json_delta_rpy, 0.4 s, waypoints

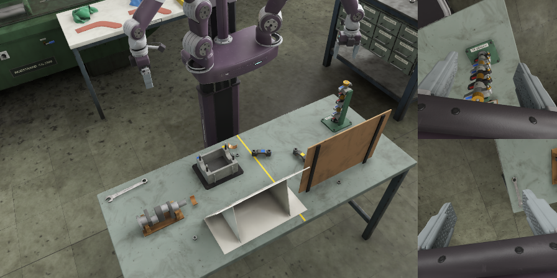R 112 -454 503, 0 0 -100, 99 -14 0, 94. L 254 513 339, 0 -1 -100, 53 85 -1, 80. Base. Camera 1292 -694 1364, -63 26 -73, 45 89 -7

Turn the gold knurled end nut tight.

{"done": true}
